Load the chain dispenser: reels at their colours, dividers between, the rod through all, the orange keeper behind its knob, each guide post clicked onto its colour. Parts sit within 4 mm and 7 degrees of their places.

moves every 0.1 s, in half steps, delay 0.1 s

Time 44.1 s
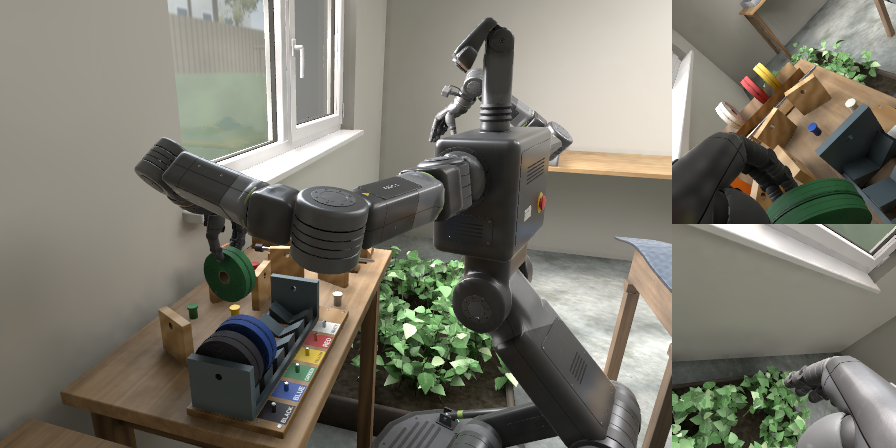C519 R598558636500600500453500588096t515488623i521606624m504606625r487607622l472604602e675553603 L451585452501600509454508412026t514474624i524434625m506434626r490457555l478458551e500551390

hold
hold
L499500504
L499500506
hold
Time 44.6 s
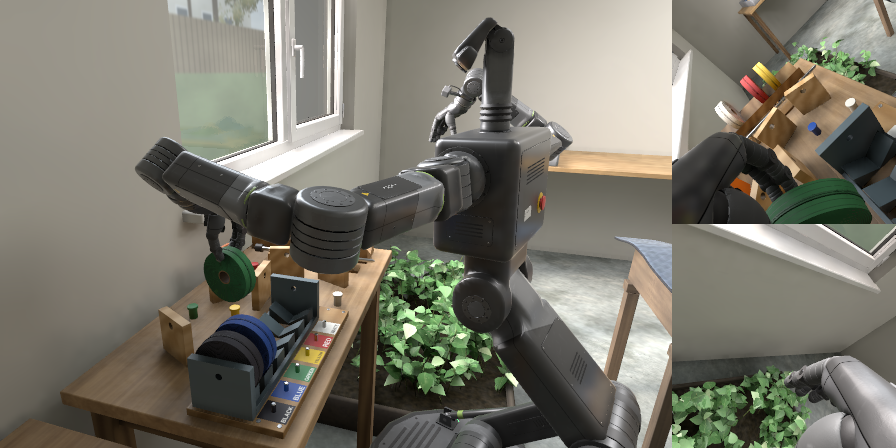C519 R598558636500600500453500588096t515488623i521606624m504606625r487607622l472604602e675553603 L451585453501600509454508412026t514474624i524434625m506434626r490457555l478458551e500551390

hold
hold
Lt502486496 B499500503
B495499514
B489497532
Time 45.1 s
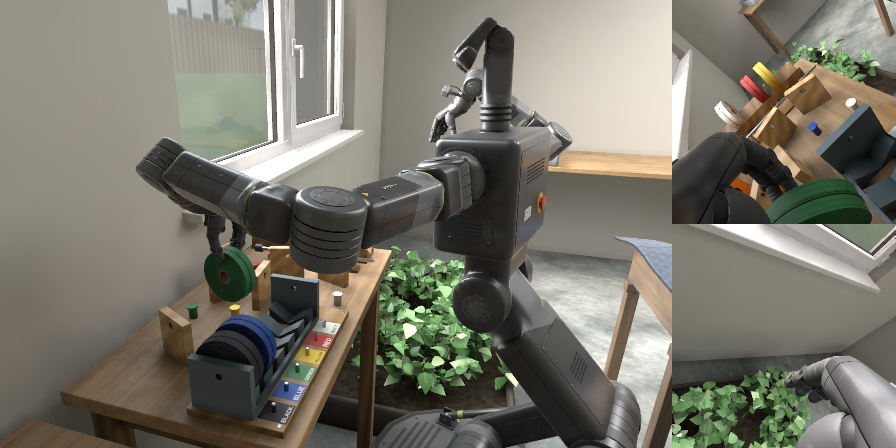C519 R597558636500600500452500588096t515488623i521606624m504606625r487607622l472604602e674553604 L451585452501600508454508411026t515474624i524434625m506434626r490457555l478458551e502551389

B484495547
B483495552
B485496546
B489497531
